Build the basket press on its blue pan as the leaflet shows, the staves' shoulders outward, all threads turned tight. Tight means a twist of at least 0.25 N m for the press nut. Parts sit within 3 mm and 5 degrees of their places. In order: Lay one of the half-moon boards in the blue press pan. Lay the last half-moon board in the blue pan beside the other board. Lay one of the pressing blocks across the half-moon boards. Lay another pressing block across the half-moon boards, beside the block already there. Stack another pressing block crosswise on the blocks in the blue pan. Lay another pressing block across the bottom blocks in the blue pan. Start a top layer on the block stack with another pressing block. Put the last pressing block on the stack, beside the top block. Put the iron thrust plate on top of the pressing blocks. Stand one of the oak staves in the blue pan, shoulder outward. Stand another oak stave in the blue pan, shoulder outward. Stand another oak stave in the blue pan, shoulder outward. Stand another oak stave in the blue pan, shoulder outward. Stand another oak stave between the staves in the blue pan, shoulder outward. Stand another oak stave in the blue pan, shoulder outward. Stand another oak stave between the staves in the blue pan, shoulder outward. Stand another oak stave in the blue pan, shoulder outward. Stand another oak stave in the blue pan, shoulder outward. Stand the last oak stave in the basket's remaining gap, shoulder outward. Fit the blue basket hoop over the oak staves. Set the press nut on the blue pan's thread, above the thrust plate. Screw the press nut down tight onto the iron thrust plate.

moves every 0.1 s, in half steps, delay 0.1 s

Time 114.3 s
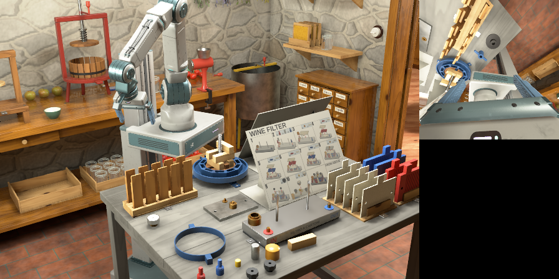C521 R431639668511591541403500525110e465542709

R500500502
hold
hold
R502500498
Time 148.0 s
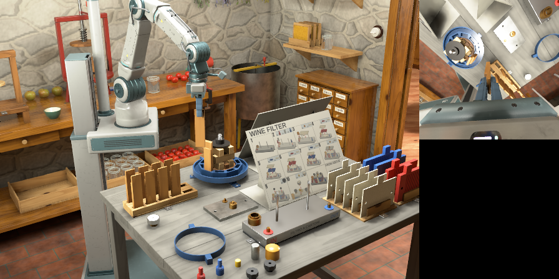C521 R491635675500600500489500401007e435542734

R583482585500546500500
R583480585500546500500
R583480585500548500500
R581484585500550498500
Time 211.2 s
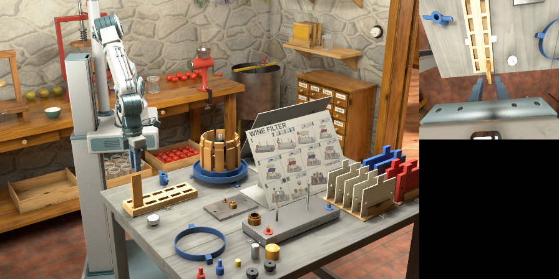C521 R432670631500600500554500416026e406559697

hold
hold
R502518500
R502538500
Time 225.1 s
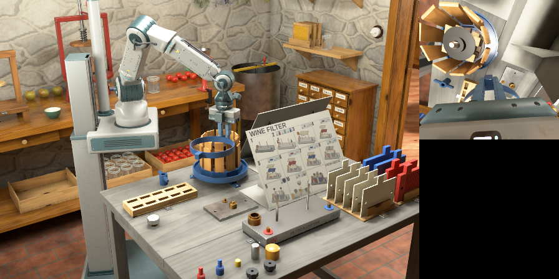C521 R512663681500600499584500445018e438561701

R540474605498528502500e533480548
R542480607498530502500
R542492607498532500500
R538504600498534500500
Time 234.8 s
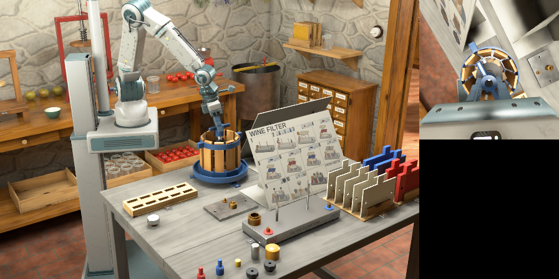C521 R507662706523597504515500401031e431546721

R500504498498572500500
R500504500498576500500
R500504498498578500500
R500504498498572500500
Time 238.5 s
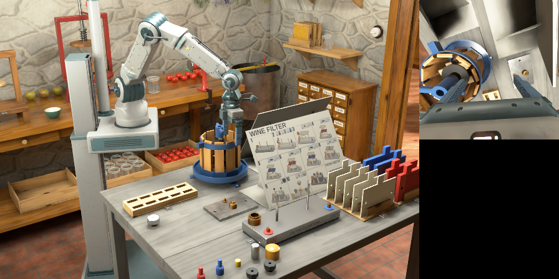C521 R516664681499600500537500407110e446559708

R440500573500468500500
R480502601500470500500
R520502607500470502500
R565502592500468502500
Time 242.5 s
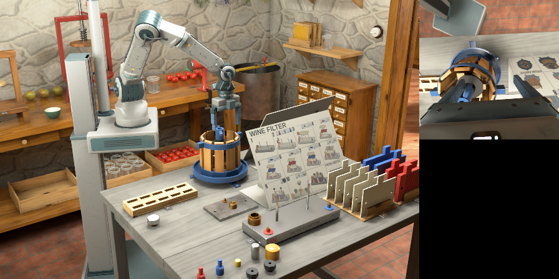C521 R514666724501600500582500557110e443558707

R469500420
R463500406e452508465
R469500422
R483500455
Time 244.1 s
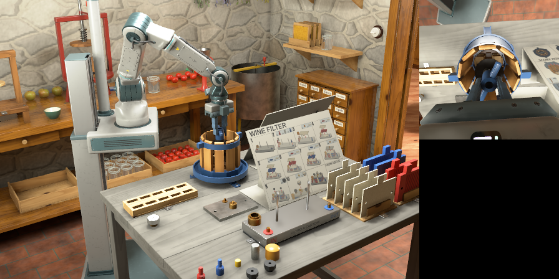C521 R507666706501600500585499553032e433559701

R500500500500610500500
R500500500498612500490
R500498500498612500490e518482539
R502498500498612500490
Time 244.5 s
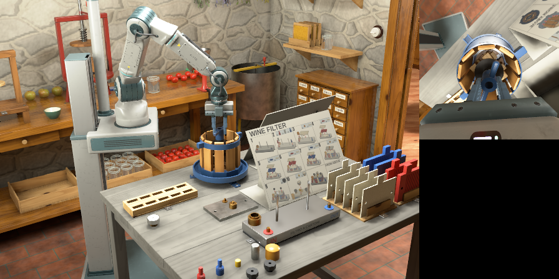C521 R507666706500600500599499485031e437554710

R502498500498612500500
R502498500498598500500
R502498500498572500500
R502498500498542500500
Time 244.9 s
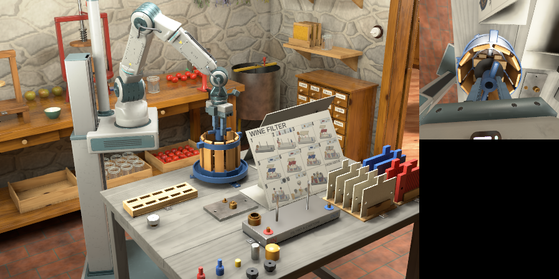C521 R507667706500600500563500422031e440551716

hold
hold
hold
R504498498500504498515
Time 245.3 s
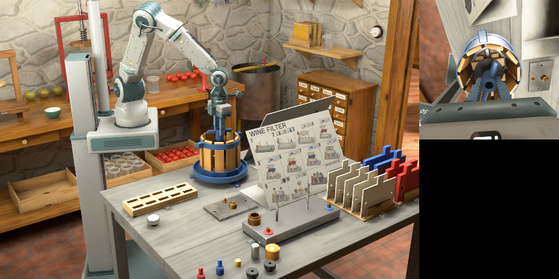C521 R507667706499600500548500412031e441551718

hold
hold
hold
R498486502
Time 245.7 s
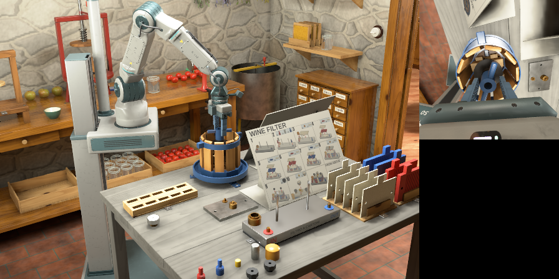C521 R508666705500600500547500412046e441551718

R498462502
R498436500
R500420500
R500416500
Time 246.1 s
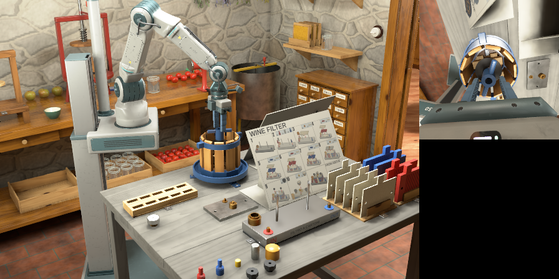C521 R507660706500600500547500412046e438548721

R502414500
R500420500500500502500e474482527
R500430500e479486521
R500452500
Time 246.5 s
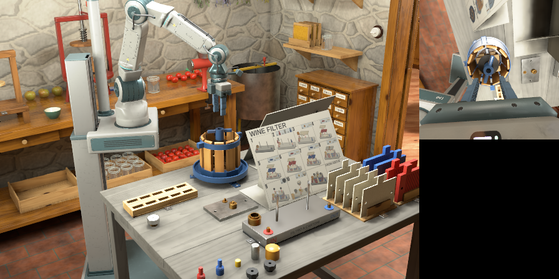C521 R507643706500600499547500412046e432544728

R500476500
hold
R500500500
hold
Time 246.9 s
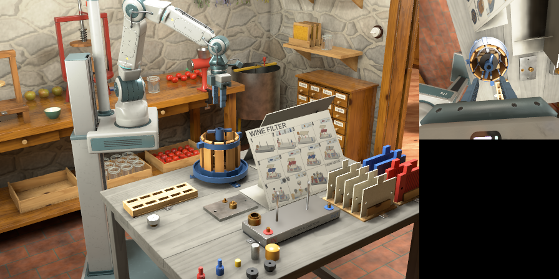C521 R507636706499600499547500412046e430542730

hold
hold
hold
hold
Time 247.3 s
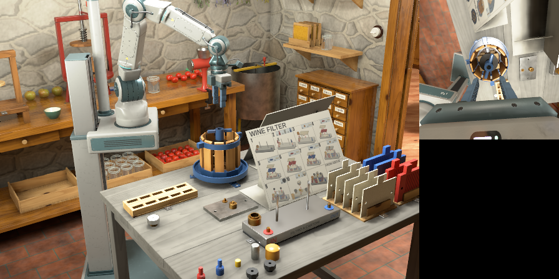C521 R507636706499600499547500412046e430542730

hold
hold
hold
hold
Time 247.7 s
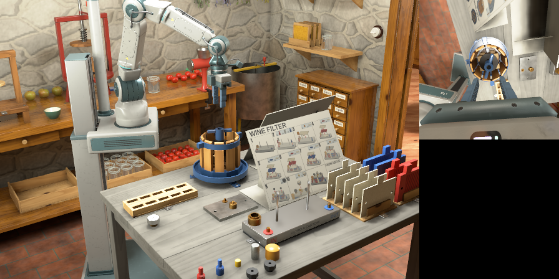C521 R507636706499600499547500412046e430542730

done
